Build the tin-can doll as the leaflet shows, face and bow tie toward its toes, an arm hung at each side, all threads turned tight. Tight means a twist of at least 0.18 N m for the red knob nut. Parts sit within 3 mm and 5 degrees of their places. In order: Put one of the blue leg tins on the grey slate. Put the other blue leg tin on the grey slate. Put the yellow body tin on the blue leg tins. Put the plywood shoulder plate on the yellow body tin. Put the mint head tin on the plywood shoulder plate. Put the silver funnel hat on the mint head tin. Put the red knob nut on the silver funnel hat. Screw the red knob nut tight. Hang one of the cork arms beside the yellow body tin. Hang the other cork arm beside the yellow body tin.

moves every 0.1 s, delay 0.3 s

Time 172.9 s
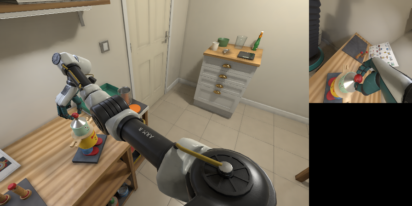C540 R410610363500600499441500420024t515526625i524565626m506565626r490540566l479539559e469571323 E449539

R501499498500501500500m500498499l500500497
R500498498501509500500r500500497
R500498498501517500500l500501498
R501498498500522500500r499501498
R501498498500526500500
R500499498500535500500
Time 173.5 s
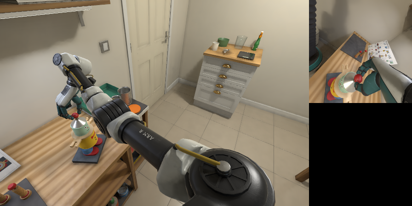C540 R410610363500600500432500427022t515527624i524564626m507565625r491540562l478539556e471578322 E449539

R500499498500543500500
R500499498500551500500
R500499499500556500500
R500499499500559500500t502504500m499496499l501500499
R500499499500559499500
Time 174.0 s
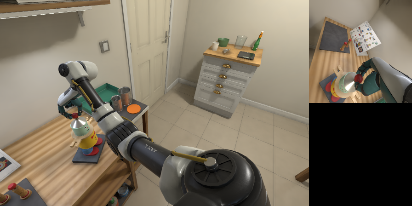C540 R410610363500600500401500483022t514528624i524564626m507566625r490541561l478540556e477598315 E449539

R500499499500560499500
R501499499500560499500
R501499499501560499500
R501499499501559498500
R501499499500559498500
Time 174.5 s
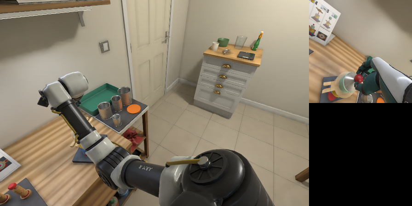C540 R410610363499600499435500576022t516528625i524564626m506565625r490541561l479540555e469606296 E449539

R501499499500558499500
R501499499501554499500
R501499498501549499500
R501498498501535500500
R502498498500517500500t499505498m500498499
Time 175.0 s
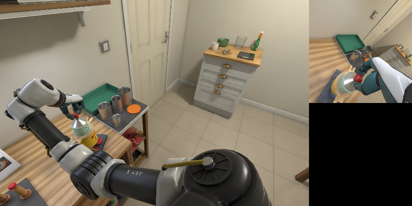C540 R410610363500600499529501596022t516527625i524564626m506565625r490541561l479540555e459594292 E449539

R502499498500505500500
hold
R501498498
Rt499504500i500498500m500499500
R500498498500497500500t500501500i500499500m500499500
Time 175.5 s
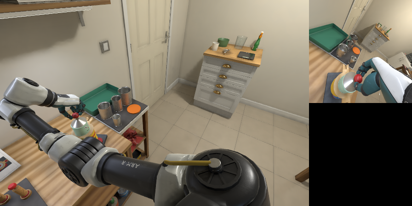C540 R410610363500600500558500581022t516527624i524563626m506564625r490541561l479540555e456586295 E449539

R500498498500495500500t500499500i500501500m500501500
R500499498500491500500t500497500i500504500m500504500
R500499498500485500500t500495500i500505500m500505500
R500499498500473500500
R500498499500462501500t499499500i500504500r500500502l500500501
R501498499500452501500m500502500l500499502
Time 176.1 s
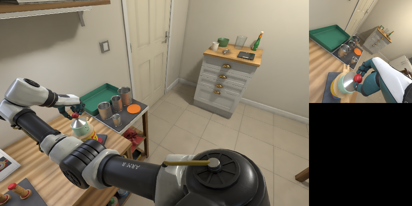C540 R410611363501600500548500588028t516524625i524567626m506568625r490541561l479540555e457590293 E449539

R501498499500446500500r500499503l500499504
R501498498500443500500r500499503
R500498499501443500500r500500502
R500498499501443501500r500500502
R500498499500443500500l501500501
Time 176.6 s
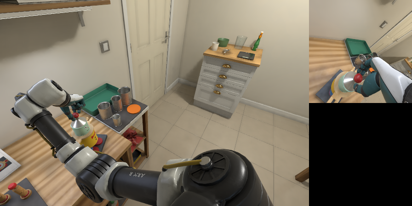C540 R410611363501600499469501595033t516523625i524571626m506571625r490540564l478539558e465603292 E449539

R500497498500442500500
R500497498499443500500
R500498498499443501500
R501498499499443501500
R501498499499446500500
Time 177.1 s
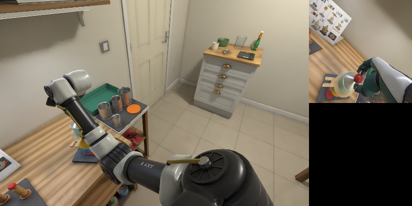C540 R410611363501600501403501525033t515523625i524571626m506571625r490540566l479539560e475604307 E449539

R501497499499450500500
R501497498499459500500
R501497498499469501500
R500498498500475500500
R500498498500478500500
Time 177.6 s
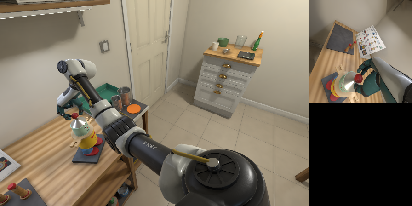C540 R410611363501600500419501441033t515523625i524571626m506571625r490540566l479539560e473585320 E449539

R501498497500486500500
hold
R501498498
hold
hold
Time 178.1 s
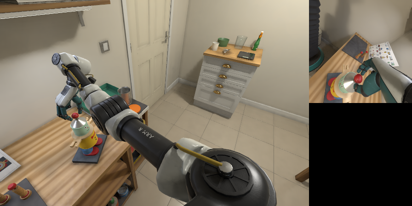C540 R410611363500600499441500419033t515523625i524571626m506571625r490540566l479539560e469571322 E449539

hold
Rt500506500i499493500m500495500
hold
Ri500493500
Rt499500500i500493499m500495500
Ri500498499m500495500
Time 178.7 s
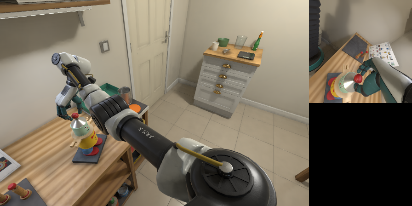C540 R410610363500600500440500420025t516526625i524566626m506567625r490540566l479539560e469570322 E449539

Rm500498500
Rt500507498i499496499r500500499l500500499
Rm500500499r500500497l500500498
R501498499500504500500l500500497
R501498498500513500500r500500497
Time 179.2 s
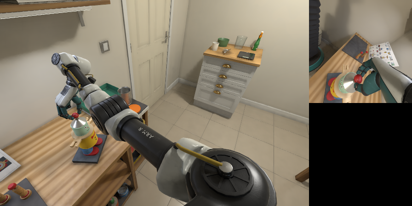C540 R410610363500600500440500420023t515526625i524564625m506565626r490540566l479539559e469571323 E449539

R501498498501520500500t500505499m500498499r500501498l500501498
R501499498501523500500t501504499r500501498l500501498
R500499498500530500500
R500499499500539500500
R501499499500547500500
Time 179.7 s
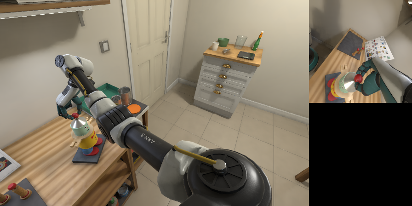C540 R410610363500600500423500436022t514528624i524564626m506566625r490541562l478540556e472583321 E449539

R500499498500552500500
R500499498500557500500
R500499499500559500500
R501499499500559499500
R501499499500559499500
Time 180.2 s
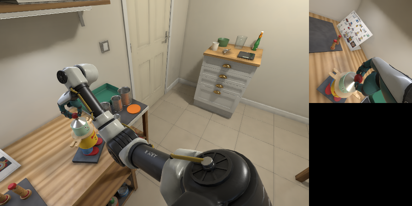C540 R410610363500600500401500512022t515528624i524563626m506566625r490541561l478540555e476603310 E449539

R501499499501560499500
R501499499501559498500
R501499498500560498500
R501499498500560499500
R501499498501558499500
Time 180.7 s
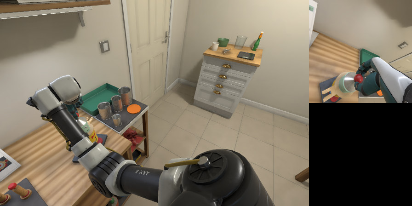C540 R410611363499600499459501591022t515528624i524564626m506566625r490541561l478540555e466604292 E449539

R501499498501552499500
R501499498500543499500
R502498498500524499500
hold
R501499498500501500500
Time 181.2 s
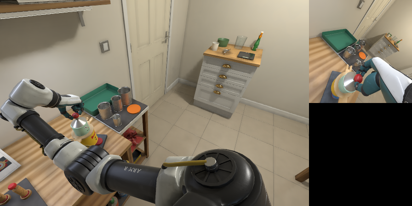C540 R410611363500600500549500587022t515528624i524564626m506566625r490541561l478540555e457589294 E449539

hold
hold
R501499498500498500500t500504500
R501499498499496500500t500502500i500498500m500499500
R501499498499491500500t500499500i500501500m500501500
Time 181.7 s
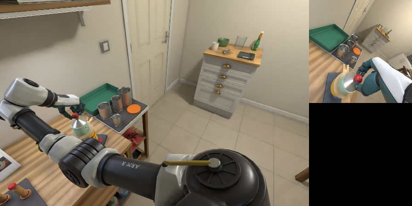C540 R410611363501600500556499583022t516527624i524563626m506565625r490541561l478540555e456587294 E449539

R501499498500486501500t500497500i500503500m500503500
R500499498500474501500t499496500i500505500m500505500
R500498498500463500500t500496500
R500498499500453500500t500499500i500506500r500500501l500500501
R500498499500447501500t499500500i499504499r500500502l500500502
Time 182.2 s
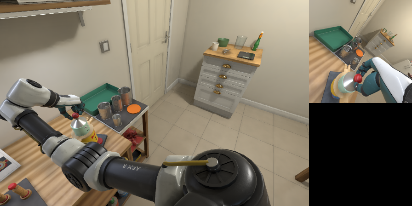C540 R410611363500600500538500592028t516524624i524566626m506568625r490541561l478540555e458593292 E449539

R500498499500444501500i499502499m500501500r500499503
R500498499501444501500t499500500r500499503l500500502
R500498499501443501500r500500502
R500498499500443500500r500500502
R500497498500443500500l501500501
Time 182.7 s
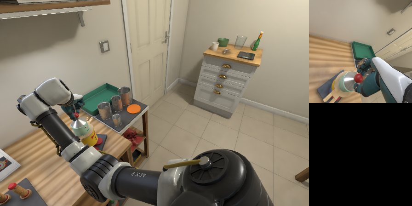C540 R410611363500600499451501587033t515523624i524571625m506571625r490540564l478540557e467605293 E449539

R501497498500443501500
R501497498499443501500
R501498499499444500500l500499501
R500497499499447500500
R500497498499450501500
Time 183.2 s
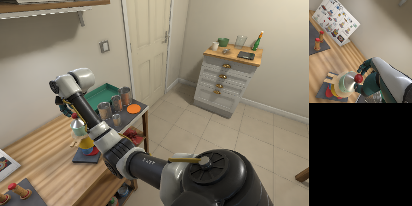C540 R410611363501600501400501506033t515523624i523571625m506571625r490540566l479540559e476602311 E449539

R500497498499458501500
R501498498499468501500
R501498499500474500500
R501498498500478500500
R501497498500486500500
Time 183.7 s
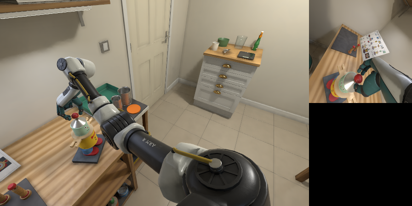C540 R410611363500600500425500434033t515523624i523571625m506571625r490540566l478539559e472582321 E449539

hold
R501498498501499500500
hold
hold
hold
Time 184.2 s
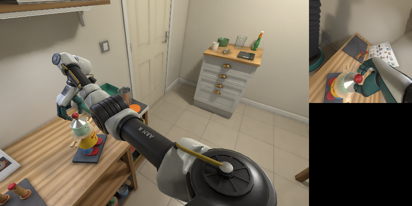C540 R410611363500600500441500419033t515523624i523571625m506571625r490540566l478539559e469570323 E449539

Rt500505500i500496500m500495500
hold
Rt500505500i500496500
Rt500505500i500495500m500495500
Rt499500500m501500500
Rt500499500i500495500
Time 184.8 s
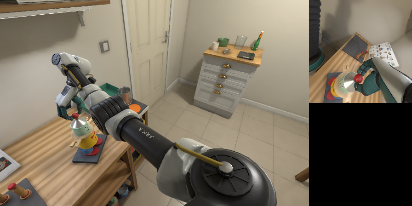C540 R410611363500600500441500419025t515527625i523567625m506567625r490540566l478539559e469571322 E449539

Rt500504499i500499500m500498499
Rt501506498m499497499r500501498l501500498
R501498498500505500500t501507498r500500497
R501498498500514500500t500506499i500498499l501500497
R501498498500520500500m500497499r500500497
R501498498500524500500i499498499l500501498
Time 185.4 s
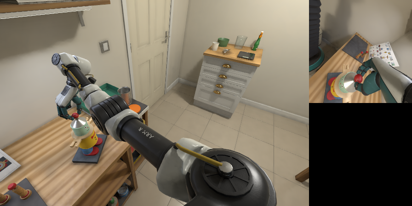C540 R410611363500600500439500421023t515528624i524565626m506566625r490540564l479539558e469572322 E449539

R500498498500531500500t501505499
R500498498500540500500
R500499498500548500500
R500499498500552500500
R500498498500555500500
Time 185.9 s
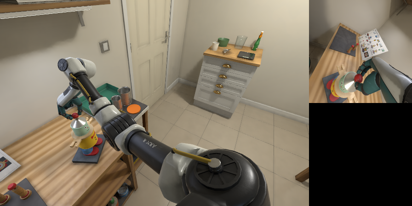C540 R410611363501600500409500459022t514529624i524566625m506566625r490540562l479540555e475592318 E449539

R500498498500556500500
R500498499500557499500
R500499499500556499500
R500499499501556499500
R500499499501556499500
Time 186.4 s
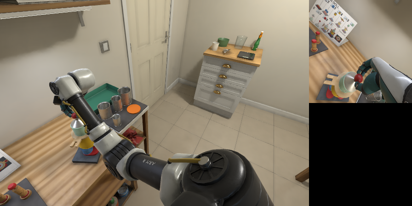C540 R410611363500600499413500550022t515529624i524566625m506566625r490540562l479540555e473606302 E449539

R500499499500556498500
R500498498500556498500
R499498498501554499500t503505499i500496499m500499500r500501499
R499499499501548499500
R499498499500535499500
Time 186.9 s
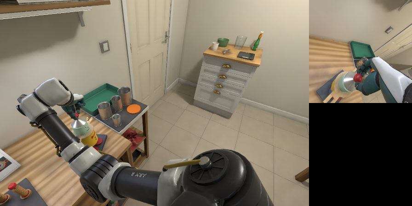C540 R410611363500600499493501600021t513529624i523566625m506564625r490540562l479540555e462601291 E449539

R500498499500518499500
hold
hold
hold
R500498499499498500500t502503500i500499500
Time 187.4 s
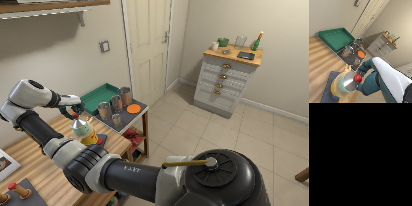C540 R410611363500600501542499591021t513528624i524565625m506564625r490541561l479540555e457592293 E449539

R499498499499496500500t499500500i499500500
R500498499500492500500t500498500i500502500m500502500
R500499499500487500500t500496500i500504500m500505500
R500499498500476500500t501496500i501505500m500505500
R500499498500465500500i500503500m500504500
R501498498500456500500t501498500m500502500r500500502l500500502
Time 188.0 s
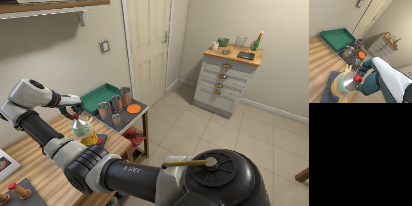C540 R410611363500600500535500594024t512526625i524566625m506565625r490541561l479540555e458594292 E449539

R501498499500450500500t501499500i500501500m500502500r500499503l500499503
R501498499500447500500t501500500
R500499499500446500500t501500500r500499503l500499502
R500498498500446500500
R500498498500446501500t501500500l500500501
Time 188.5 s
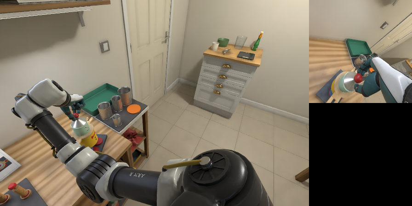C540 R410611363500600499467501594033t514523625i524570625m506570625r490541563l479540557e466604292 E449539

R500498498500446501500
R500498498500446501500
R501497498499446500500r500500501
R501498499499447500500
R501498499499449500500
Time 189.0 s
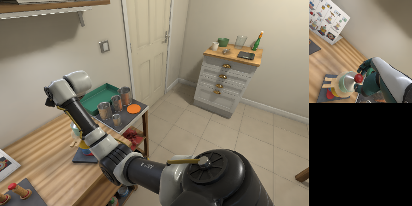C540 R410611363501600501404500529033t515523625i524571625m506571625r490540565l478539559e475604308 E449539

R500498499499452500500
R500497498499460500500
R501497498499468501500
R501498498500475501500
R501498498500480500500
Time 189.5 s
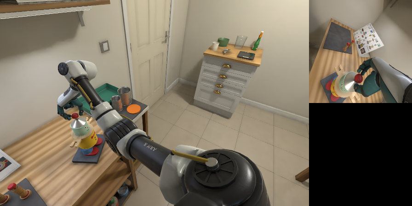C540 R410611363501600500417501445033t515523625i524571625m506571625r490540566l478539559e473585320 E449539

R501497497500488500500
R501497498
hold
hold
Rt500503500i500498500m500498500
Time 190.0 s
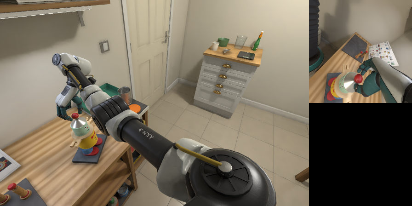C540 R410611363500600499441500419033t515523625i524571625m506571625r490540566l478539559e469571323 E449539

Rt500506500i500495500m500496500
Rm500496500
Rt500505500i500495500m500496500
Rt500500499i500495500m500496500
Ri500495500m500496500
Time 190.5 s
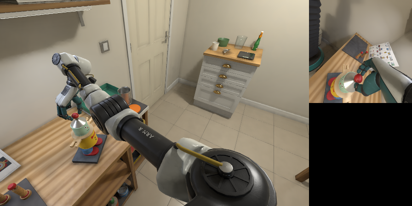C540 R410611363500600499441500419025t515527625i524567625m506568625r490540566l478539559e469570323 E449539

Rt500503499i499499500m501500500
Rt500507499m500500499r500501498l501500499
Ri499500499r500500497l501500498
R501499498501506500500
R500498498501515500500t501504499i500498499r500500497l500500498
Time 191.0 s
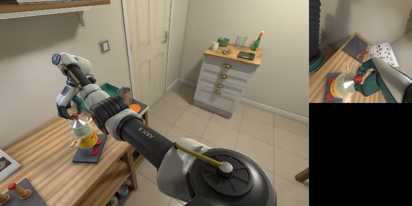C540 R410611363500600499441500419023t515527624i524565626m507566625r490540566l478539559e469571323 E449539

R500498497500521500500m500498499l500501498
R500498497500525500500m500498500
R500499498500533500500r499501498
R500499498500541500500
R500499498500548500500
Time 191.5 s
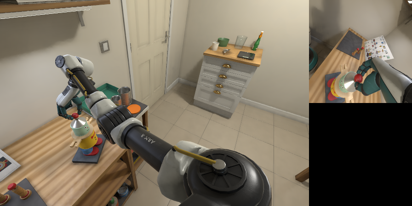C540 R410611363500600500422500437023t515528624i524565625m506567625r491540562l479540556e473584321 E449539

R500499498500554500500
R500499498500557500500
R500499498500557500500
R500499499500557499500
R500499499500557499500
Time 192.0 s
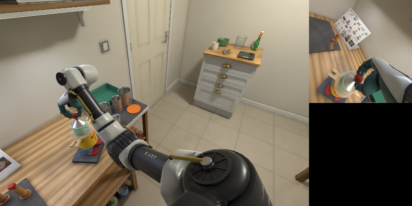C540 R410611363500600500401500517022t515528624i524565625m506567625r490541561l479540555e476603309 E449539

R500499499500557499500
R500499499501557499500
R500499499501557498500
R500499499500557498500
R500499499500554499500
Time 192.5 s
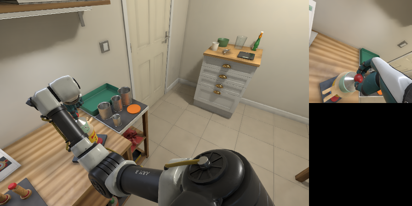C540 R410611363499600499460500592022t515528624i524565625m506566625r490541561l479540555e466605292 E449539

R501498499501549499500
R501498498501534499500
R501498499501517500500
hold
R501498499500500500500
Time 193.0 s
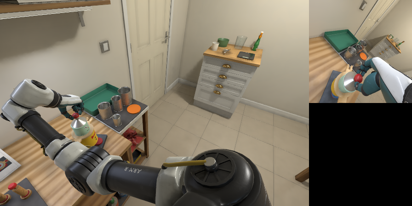C540 R410611363501600500543500590023t515528624i524565625m506566625r490541561l479540555e457591293 E449539

hold
hold
R501498498500498500500t500503500
R501498498500496500500t500501500i500499500m500499500
R501499498500492500500t500499500i500501500m500501500
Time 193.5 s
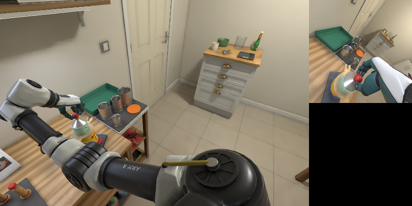C540 R410611363501600500546500589023t515528624i524565625m506566625r490541561l479540555e457590293 E449539

R500499498500487500500t500497500i500504500m500504500
R500499498500476500500t500497500i500504500m500505500
R500498499500465500500
R501498499500455501500i500502500r500500502l500500501
R500498499500450501500t500499500r500499503l500499502
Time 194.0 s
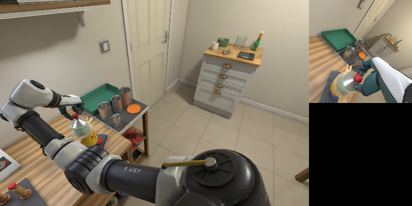C540 R410611363501600500528500596029t515525624i524568625m506569625r490541561l479540555e459595292 E449539

R500498498500446500500l500499503
R500498498501446500500r500500502
R500498498500445501500i500501500r500500502
R500498498500445500500r500500502l501500501
R501497499500445500500
